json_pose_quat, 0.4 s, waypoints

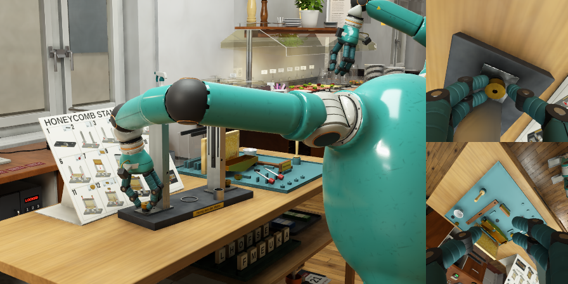R 428 -320 366, 26 15 -95, -90 40 -18, 38, tips 0 -28 145, 12 27 147, -12 27 147. L 421 466 52, 3 -23 -97, 89 46 -8, 23, tips 0 21 146, 12 -18 146, -12 -20 147. Base. Camera -744 1211 480, 75 -63 -19, -64 -77 0
{"right": {"position": [0.428, -0.320, 0.366], "rotation": [0.154, -0.546, 0.823, -0.010], "gripper": 0.038, "thumb": [0.000, -0.028, 0.145], "index": [0.012, 0.027, 0.147], "middle": [-0.012, 0.027, 0.147]}, "left": {"position": [0.421, 0.466, 0.052], "rotation": [0.072, 0.512, 0.851, -0.090], "gripper": 0.023, "thumb": [0.000, 0.021, 0.146], "index": [0.012, -0.018, 0.146], "middle": [-0.012, -0.020, 0.147]}, "base": [0.000, 0.000, 0.000]}

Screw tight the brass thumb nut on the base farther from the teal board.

{"right": {"middle": [-0.012, 0.028, 0.147]}, "left": {"rotation": [0.077, 0.564, 0.818, -0.085], "gripper": 0.001, "thumb": [0.000, -0.001, 0.136], "index": [0.012, -0.004, 0.141], "middle": [-0.012, -0.004, 0.141]}}
